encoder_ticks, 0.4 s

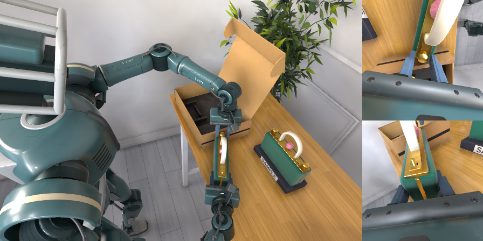R joints 43 48 -66 96 -51 27 -77, 493 -67 52, 31 90 -30, 94 -33 0, 52. L joints 95 18 -100 73 -83 84 -53, 543 75 121, 1 -1 -100, -96 29 -1, 31. Torso joints 487. Base. Camera 285 -415 777, 12 67 -73, 98 -21 -2
2539,2596,1293,3144,1469,2354,1177,52,3134,2253,916,2878,1104,2998,1447,31,487,0,0,2048

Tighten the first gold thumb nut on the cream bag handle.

2536,2595,1292,3141,1470,2357,1173,42,3146,2248,896,2873,1122,2991,2030,31,486,0,0,2048
